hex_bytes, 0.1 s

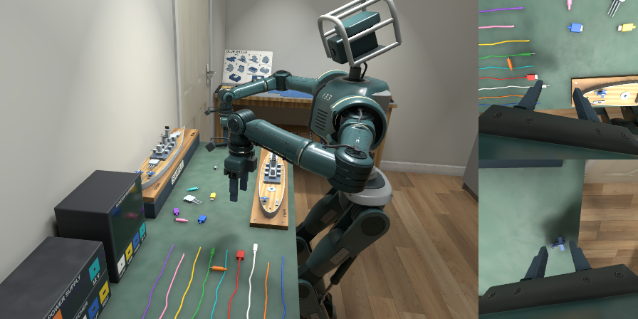R -48 618 1567, 1 100 0, -10 0 100, 42. L 13 503 874, -1 100 0, 39 0 92, 59. Base. Camera 655, 1 42 91, 100 -3 0

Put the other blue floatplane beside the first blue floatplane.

80180084D8008008009D3800800800800800800759800800800
